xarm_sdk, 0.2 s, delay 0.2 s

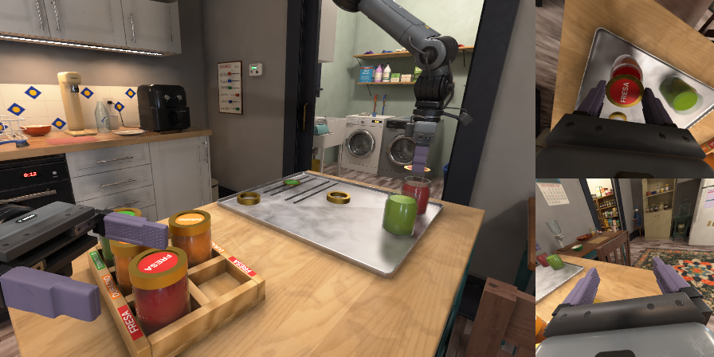R 545 -106 172, 66 74 -10, 75 -66 0, 94. L 395 631 141, 0 -1 -100, 53 -85 1, 63. Base. Camera 809 -109 330, -81 50 -30, 52 86 1
right.set_servo_cartesian([544.6, -105.8, 172.2, -179.6, -84.3, 48.0])
right.set_gripper_position(850)
left.set_servo_cartesian([394.6, 630.8, 141.0, 179.5, 0.4, 31.8])
left.set_gripper_position(574)
base.move(0.0, 0.0, 0.0)

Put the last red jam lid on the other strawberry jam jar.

right.set_servo_cartesian([544.2, -105.7, 172.1, -179.4, -84.3, 47.8])
left.set_servo_cartesian([401.3, 630.6, 143.0, 180.0, -0.2, 33.9])
left.set_gripper_position(501)
